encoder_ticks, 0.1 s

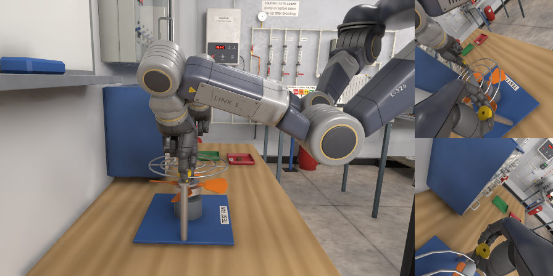R joints -39 56 34 56 -66 -104 83, 575 -111 163, 0 1 -100, 15 -99 -1, 19, tips 16 30 124, 24 64 125, 5 65 125, -10 43 56, -22 42 51. L joints -1 55 9 52 31 -111 -91, 570 124 164, 1 0 -100, 13 99 0, 19, tips 17 -30 124, 23 -62 125, 6 -65 125, -10 -43 56, -22 -42 51. Torso joints 536. Base. Camera 521 693 359, 1 -98 -21, -100 -1 2
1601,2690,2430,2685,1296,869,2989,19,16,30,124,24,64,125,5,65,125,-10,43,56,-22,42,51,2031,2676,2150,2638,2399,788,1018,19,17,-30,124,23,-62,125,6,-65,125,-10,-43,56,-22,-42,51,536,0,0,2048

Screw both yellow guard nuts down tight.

1661,2794,2466,2488,1265,779,3262,5,17,44,119,22,57,123,5,57,122,-10,43,56,-22,42,51,2044,2783,2078,2437,2415,741,791,3,16,-43,120,22,-57,123,6,-59,123,-10,-43,56,-21,-41,51,536,0,0,2048
